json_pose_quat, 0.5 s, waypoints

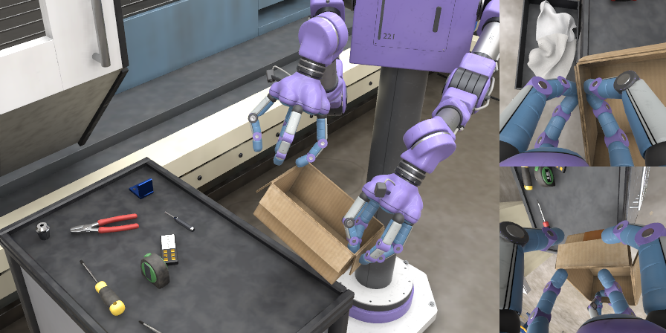R 735 -261 1184, 39 -25 -89, -5 95 -29, 79, tips 0 -49 179, 49 0 179, 0 49 179, -49 0 179. L 885 -60 1059, 47 -40 -78, 16 -83 53, 12, tips 0 14 174, 14 -8 176, 3 -18 172, -12 7 174. Camera 1859 -53 1950, -79 -20 -58, -24 97 -1
{"right": {"position": [0.735, -0.261, 1.184], "rotation": [0.193, -0.055, 0.970, -0.140], "gripper": 0.079, "thumb": [0.000, -0.049, 0.179], "index": [0.049, 0.000, 0.179], "middle": [0.000, 0.049, 0.179], "ring": [-0.049, 0.000, 0.179]}, "left": {"position": [0.885, -0.060, 1.059], "rotation": [0.250, 0.933, 0.145, 0.215], "gripper": 0.012, "thumb": [0.000, 0.014, 0.174], "index": [0.014, -0.008, 0.176], "middle": [0.003, -0.018, 0.172], "ring": [-0.012, 0.007, 0.174]}}

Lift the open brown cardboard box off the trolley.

{"right": {"position": [0.751, -0.295, 1.157], "rotation": [0.183, 0.116, 0.970, -0.107], "ring": [-0.050, -0.001, 0.179]}, "left": {"rotation": [0.251, 0.933, 0.146, 0.214], "gripper": 0.000, "thumb": [0.001, -0.007, 0.158], "index": [-0.020, 0.012, 0.147], "middle": [-0.008, -0.007, 0.166], "ring": [0.019, -0.002, 0.149]}}
